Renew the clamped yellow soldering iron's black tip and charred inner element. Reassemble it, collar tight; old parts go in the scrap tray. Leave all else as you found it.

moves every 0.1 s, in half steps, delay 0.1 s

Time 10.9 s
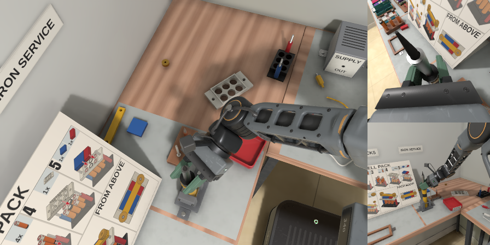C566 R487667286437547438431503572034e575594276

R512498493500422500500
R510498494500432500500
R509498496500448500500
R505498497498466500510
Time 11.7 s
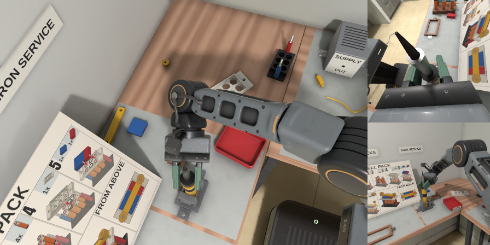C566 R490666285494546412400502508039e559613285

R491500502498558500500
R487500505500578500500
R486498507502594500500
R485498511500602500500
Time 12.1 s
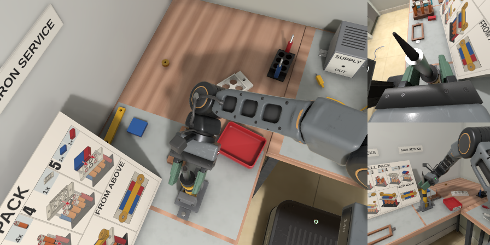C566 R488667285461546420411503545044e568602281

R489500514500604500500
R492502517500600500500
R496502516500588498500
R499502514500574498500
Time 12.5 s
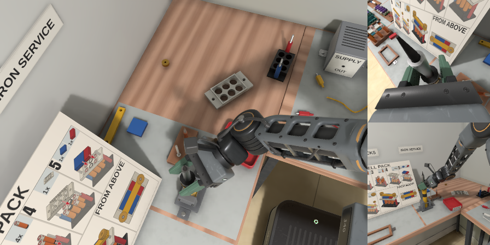C566 R486666288418546467465503593044e581588269

R499502512500560500500
R500502508502546500481
R501500506500530498500
R499500504500516498500
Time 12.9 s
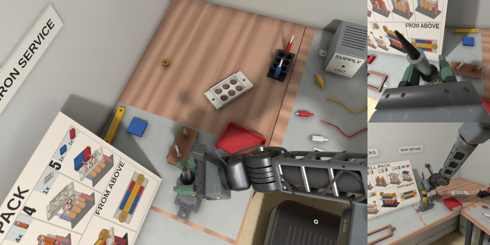C566 R486667290412548507509502600044e586585261

R498498500500498500500
R499500496500482502500
R497498493500464502500
R498498491500450502500
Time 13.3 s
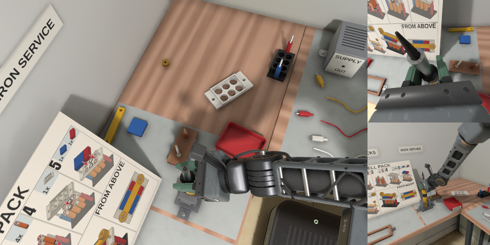C566 R486667291413548507510502600034e586585261

R499498487500436502500
R501498486500424502500
R504498484500416502500
R506498485500414502500
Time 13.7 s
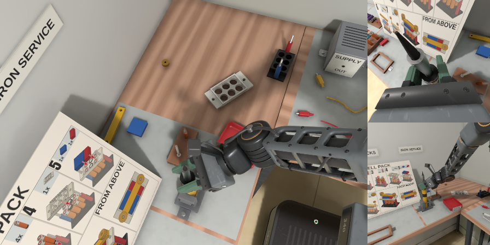C566 R486667288418548469466503594034e582588268

R509498488500412502500
R511498488500412500500
R512498491500416500500
R512498493500424500500
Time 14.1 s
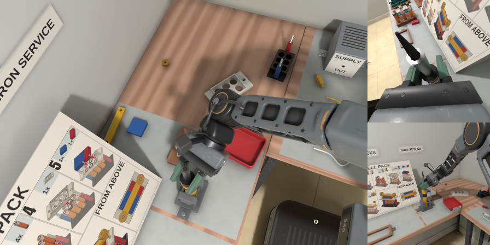C566 R488667286451547426417503556034e571599279

R511498496498436500500
R509498498498452500500
R504498499498470500500
R502498499498486500500
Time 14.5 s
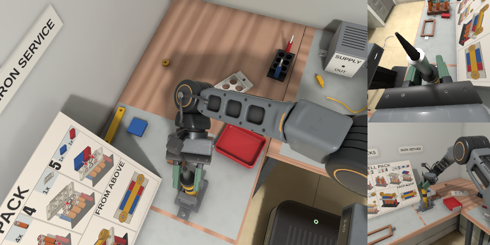C566 R490666285490546412401502513034e560611284

hold
hold
R500498500498496500510
R500498500498498500500
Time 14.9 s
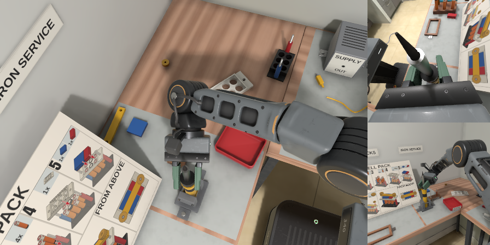C566 R490666285495546411400502507034e559613285

R498498500500514500500
R494500501500536500500
R491500502498558500500
R487500505498576500500
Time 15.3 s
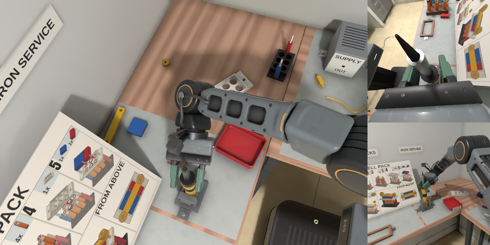C566 R489666285481546413403502522044e561610284

R486498507500592502500
R486498509502600500500
R489500514500604500500
R490502516500604500500
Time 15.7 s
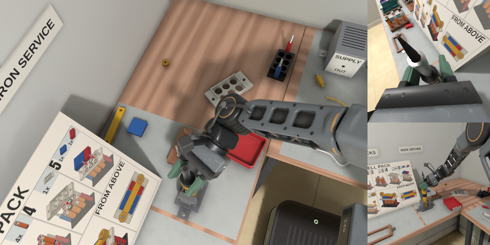C566 R486666286432546444437503578044e574595276

R496502516500592498500
R499502514500576498500
R499502512500562498500
R500502508500550500500
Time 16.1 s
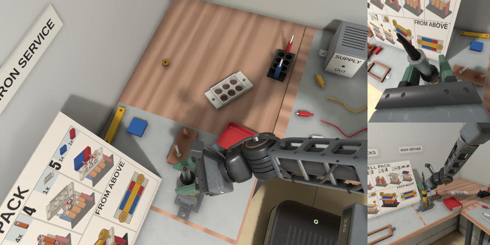C566 R486667290412548494495503600044e584586264

R501500504500534500481
R499500504500518500500
R498500501500502500500
R498500500500486500500
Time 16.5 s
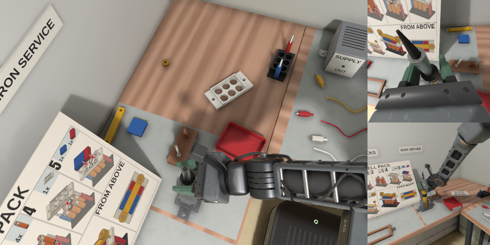C566 R486667291413548512515502599044e586584260

R499498496500468500500
R498498491500452500500
R499498487500438502500
R499496485500426502500
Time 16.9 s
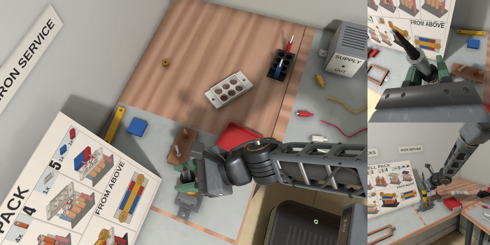C566 R486667289413548490490503599034e585585263

R502498484500418500500
R506498485500416500500
R507498487500414500500
R511498488500414500500
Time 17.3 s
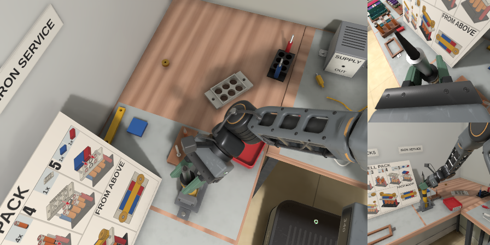C566 R487667287433547443437503577034e578592273

R511498490500416500500
R512498493500422500500
R512498494500432500500
R509498498500448500500
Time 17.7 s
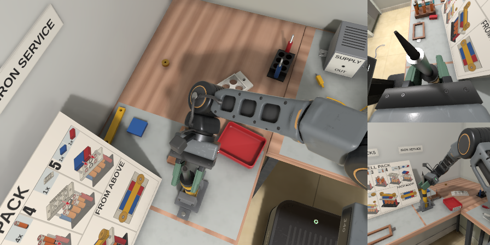C566 R489667285475546415405503530034e565605282

R507498497500466500510
R502498499500480500500
R500498498500494500500
R498498500500514500500
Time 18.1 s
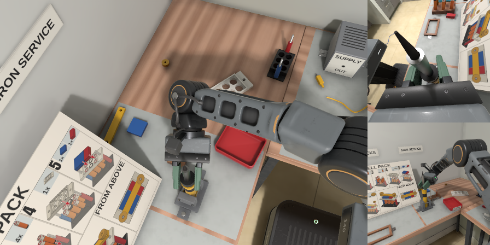C566 R490666285494546411400502508037e559613285

R496500501500536500500
R491500504500558500500
R487500505500578500500
R484498507500592502500
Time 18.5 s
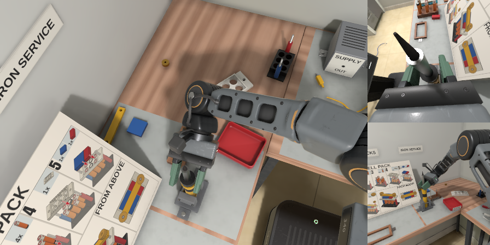C566 R488667285468546417407503538044e564606283

R486498509500602500500
R489500514500606500500
R492502517500602500500
R496502516500588498500
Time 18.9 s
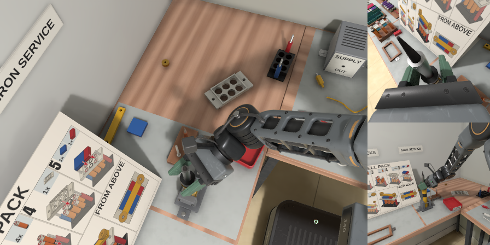C566 R486666287421546460456503590044e578591272

R499502514500574498500
R499502512500560500500
R500502508500546500481
R501500506500530498500
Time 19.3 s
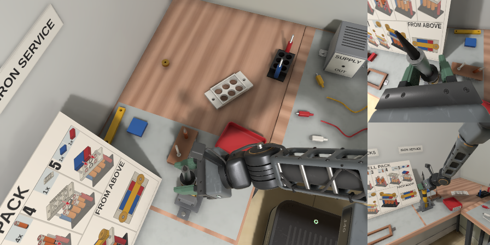C566 R486667290412548504506503600044e585585262

R500500502500516498500
R498498500500498500500
R499498496500482502500
R497498493500464502500
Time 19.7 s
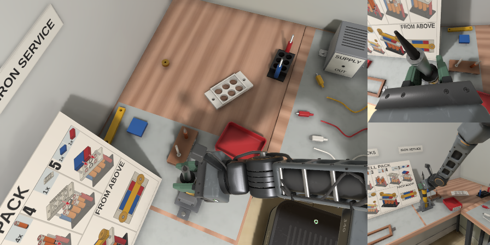C566 R486667291413549510512502599034e586584260

R498498491500448502500
R499498487500436502500
R499498485500424502500
R504498484500418502500
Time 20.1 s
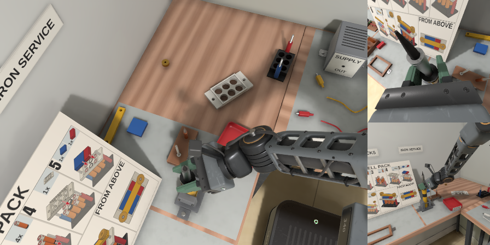C566 R486667289416548476474503596034e584587266

R506498485500412502500
R507498487500412502500
R511498488500414502500
R511498490500416500500
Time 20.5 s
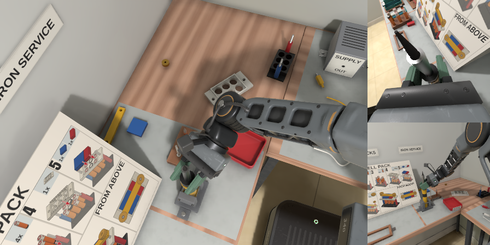C566 R487667286445547431422503563034e574595277

R512498493500422500500
R509498496498434500500
R507498497498452500500
R505498497498470500500
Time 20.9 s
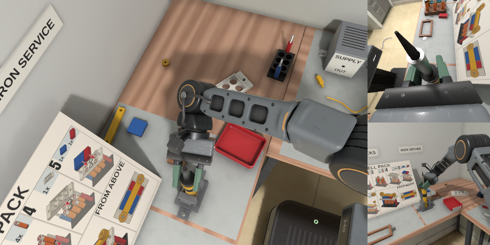C566 R490667285487546412401502516034e562609284

R502498499
hold
hold
R500498498498496500510
hold
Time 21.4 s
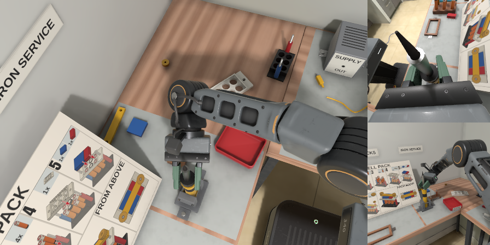C566 R490667285494546411400502507034e559613285

R498498500498514500500
R494498501498536500500
R489500502500558500500
R487500505500576500500
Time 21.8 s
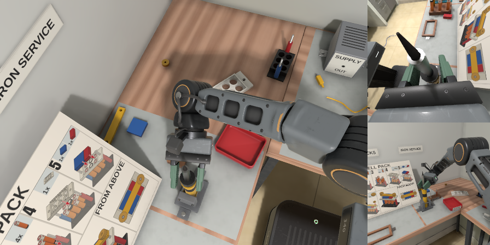C566 R490666285485546412402502517044e561610284

R486498507500592500500
R486498509500600500500
R489500514500604500500
R492502517500604498500
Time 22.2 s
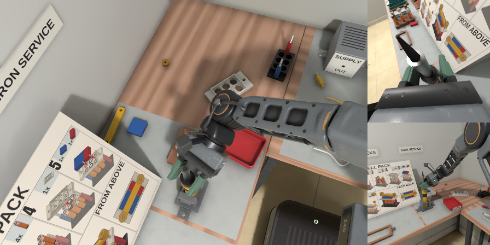C566 R486666286437546437430502572044e574595276

R496502516500590498500
R497502514500576498500
R497502512500562500500
R500502508500550500500
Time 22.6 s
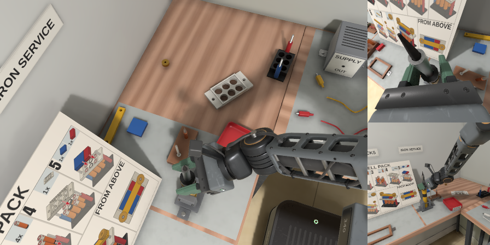C566 R486667289413547489489503599044e584586264

R501502506500534500481
R501500504500518500500
R500498502500502500500
R499498498500486500500
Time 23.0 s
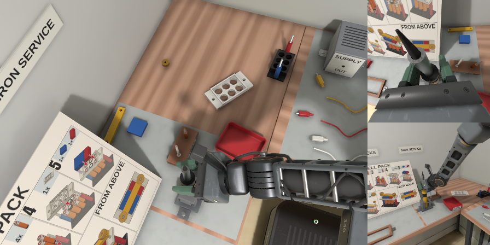C566 R486667291413548512515502599044e586584260

R497498495500468500500
R498500491500452500500
R498498489500440500500
R499498485500426500500
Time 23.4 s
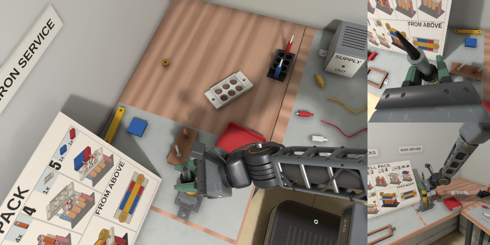C566 R486667290412548495495502600034e585585263

R502498484500418502500
R506498485500414502500
R508498485500412500500
R509500488500414500500
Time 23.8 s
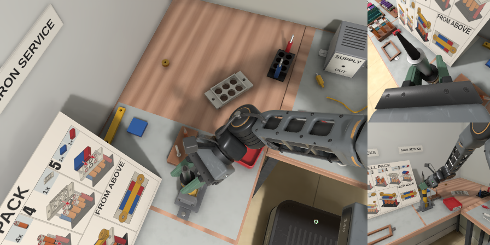C566 R487667287429547448443503582034e578592273

R511500490500416500500
R512500493500422500500
R512498494500432500500
R509500498500450500500
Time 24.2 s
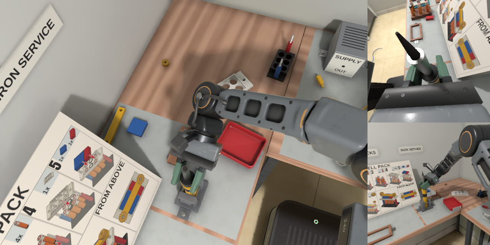C566 R489666285470546417406503535034e565605282

R505500497500466500510
R502500499500480500500
R500500498500494500500
R498500500500514500500
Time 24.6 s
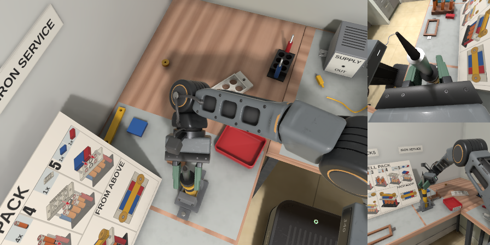C566 R490666285493546411400502509034e559613285

R494500501500534500500
R491498502500558500500
R487498505500578500500
R486498507500594500500
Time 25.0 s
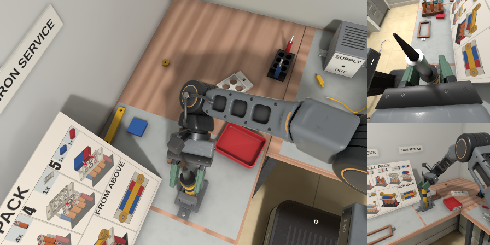C566 R489666285474546415405502531044e564606283

R485500511500602500500
R489502514500606500500
R492502517500602500500
R496502516500588498500
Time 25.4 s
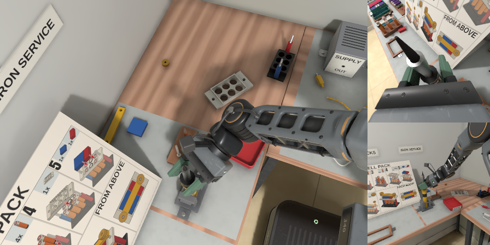C566 R486666287425546453448503586044e578591272

R499502514502574499500
R500502510500560500500
R500500508500546500481
R501500506500530500500
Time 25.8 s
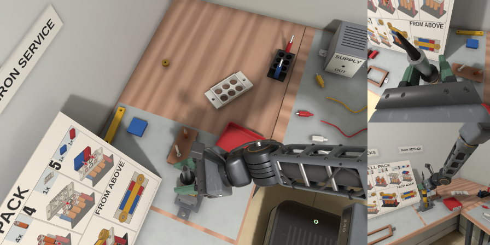C566 R486667290412548500502502600044e585585262

R499500504500516498500
R500500500500498500500
R497498497500480502500
R497498493500464502500
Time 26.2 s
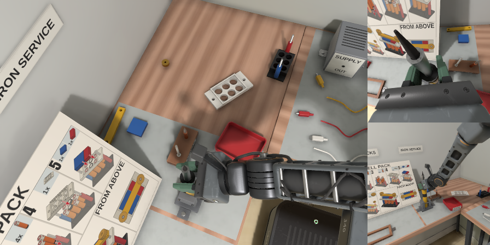C566 R486667291413548511514502599034e586584260

R498496491500450502500
R499496487500436502500
R499496485500424502500
R502496484500416502500
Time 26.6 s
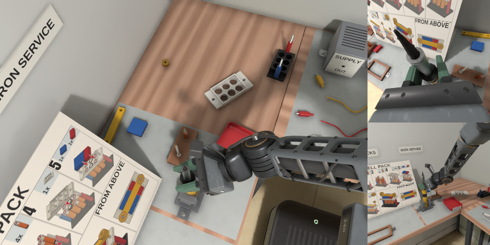C566 R486667289414548482481503598033e584587266

R506496485500412502500
R507496487500412500500
R511496488500412500500
R512496491500416502500
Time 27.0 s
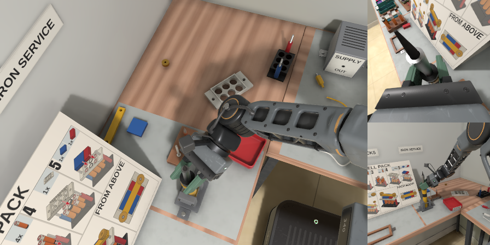C566 R487667286440547435428503569033e574595277

R512496493500422500500
R512496494500434500500
R507496497500452500500
R505496497500470500500
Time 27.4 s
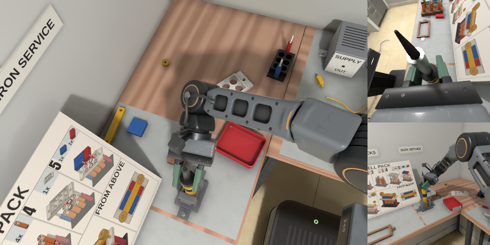C566 R489667285483546413402502521033e562609284

R502496499500486500500
hold
hold
R500500500
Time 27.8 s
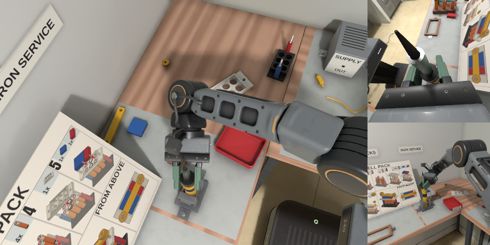C566 R490667285495546411400502507033e559613285

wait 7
R500498500500496500510
hold
R498498500500514500500
R494498499500536500500
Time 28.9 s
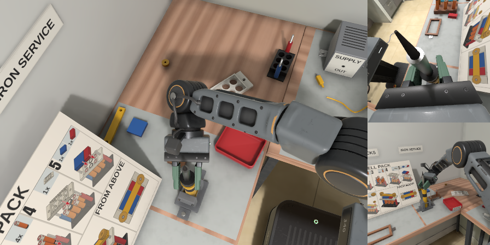C566 R490666285496546411400502505038e558614285

R491498502500558500500
R487500505500576500500
R486500507500592500500
R486498509500600500500
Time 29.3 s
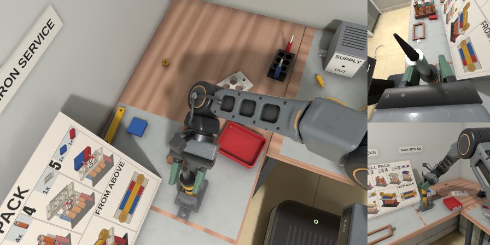C566 R488666285463546419410502543043e567603282

R489500514500604500500
R490502516500602500500
R494502515500592500500
R499502514500576498500
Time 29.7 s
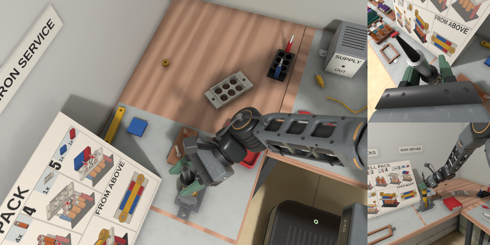C566 R486667288419546465462503592043e581589269

R499502512500562498500
R500500508500550500500
R501500504500534500481
R501500504500518500500
